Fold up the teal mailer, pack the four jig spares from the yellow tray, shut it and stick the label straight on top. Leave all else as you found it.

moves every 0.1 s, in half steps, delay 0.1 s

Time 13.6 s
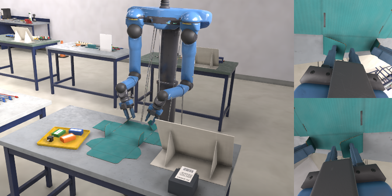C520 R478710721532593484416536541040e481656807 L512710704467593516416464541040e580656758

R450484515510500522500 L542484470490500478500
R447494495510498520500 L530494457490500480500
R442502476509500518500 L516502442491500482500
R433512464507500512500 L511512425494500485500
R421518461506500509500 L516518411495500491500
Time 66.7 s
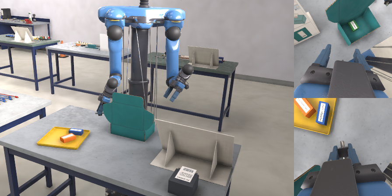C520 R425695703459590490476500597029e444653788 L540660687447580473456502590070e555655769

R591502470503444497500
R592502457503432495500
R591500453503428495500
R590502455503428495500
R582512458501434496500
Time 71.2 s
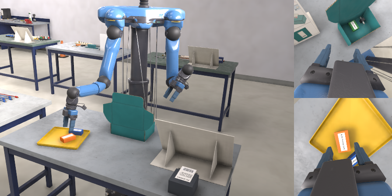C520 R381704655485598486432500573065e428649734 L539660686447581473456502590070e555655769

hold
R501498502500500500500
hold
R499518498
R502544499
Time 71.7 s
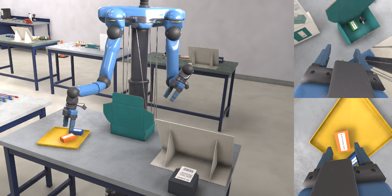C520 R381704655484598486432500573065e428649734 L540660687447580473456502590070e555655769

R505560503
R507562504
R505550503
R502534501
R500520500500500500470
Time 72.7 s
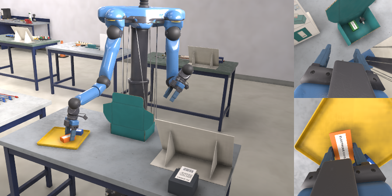C520 R382721655485598486432500573052e428648733 L540660687447580473456502590070e555655769

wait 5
R501498502
hold
hold
hold
R500466500
R501436502
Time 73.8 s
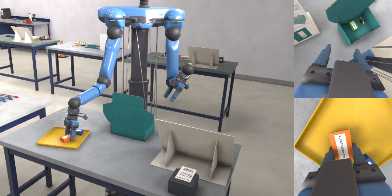C520 R382721655485598486432500573051e428648733 L540660687447580473456502590070e555655769

R503418512498504501500
R506414531497510503500
R515432571498520507500
R522456606496530509500
R527468623495534512500
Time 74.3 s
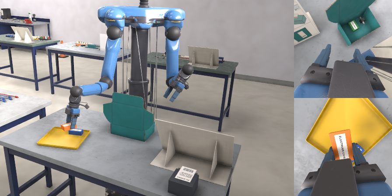C520 R383703661482597485436500577051e432652742 L540660686447581473456502590070e555655769

R530472622495534512500
R551480606497534511500
R573486588497532511500
R597492567497530511500
R612498555496528509500
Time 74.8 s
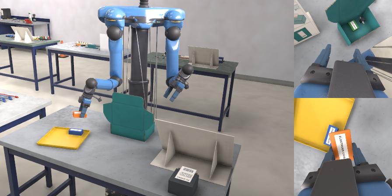C520 R397695694467594490466498594051e447656771 L540660687447580473456502590070e555655769

R618500547496522507500
R620500538497516505500
R620500516500496500500
R620500491503476495500
R622502476506464492500
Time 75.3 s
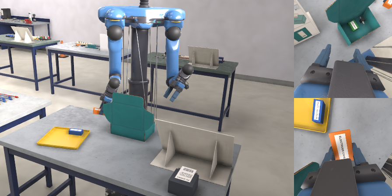C520 R429695705460591493480499598051e442653787 L540660687447580473456502590070e555655769

R622502468506456490500
R623502465506452490500
R626500467506450490500
R626500467508450490500
R624500467508452490500
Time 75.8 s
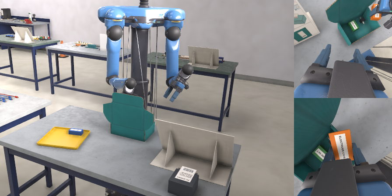C520 R462696697471594484442497581051e439655775 L540660686447581473456502590070e555655769

R626500467505452488500
R624502469505452488500
R609512473506458490500
R585528477504466493500
R550556487503480495500
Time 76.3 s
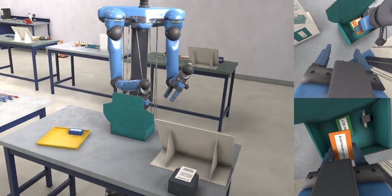C520 R495698689488597481413499549051e450656759 L540660687447581473456502590070e555655769

R518578497
R502572501
R499554502
R501542502
R500538500498500501510
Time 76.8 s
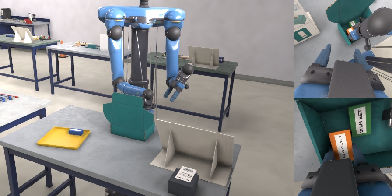C520 R501715687491598482409500541051e453655757 L540660687447581473456502590070e555655769

R502522499498500501508
hold
hold
hold
hold
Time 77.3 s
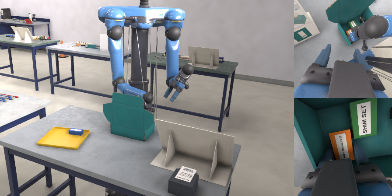C520 R502721687491598481409500541061e453655757 L540660687447580473456502590070e555655769

hold
hold
R500464500
R498424501
R498400501
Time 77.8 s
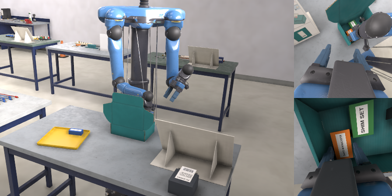C520 R502715687491598481409500541059e453655757 L540660687447580473456502590070e555655769

R488396503500502500494
R452424513497510503500
R411460522492518508500
R384484529490522511500
R372496532489526511500
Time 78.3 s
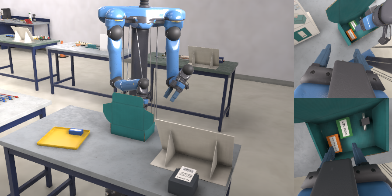C520 R488696690487596477413499549053e448656762 L540660687447580473456502590070e555655769

R366500534489526511500
R368498533489526511500
R369498535487526512500
R369500535487526512500
R370498533489526511500
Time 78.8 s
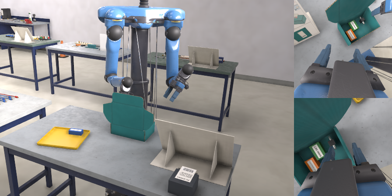C520 R452696699472592472427498569053e435653785 L540660687447580473456502590070e555655769

R369498531489526511500
R374498517494528508500
R379498497499530502500
R382500476505532497500
R381500459511534493500
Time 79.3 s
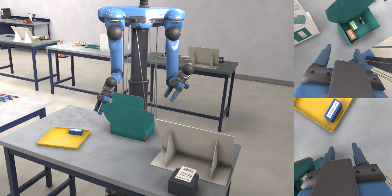C520 R420695704461589475445500584053e446650797 L540660687447580473456502590070e555655769

R385500450512538491500
R392504446514540490500
R422510440517546487500
R459516432521554484500
R488520425520556482500
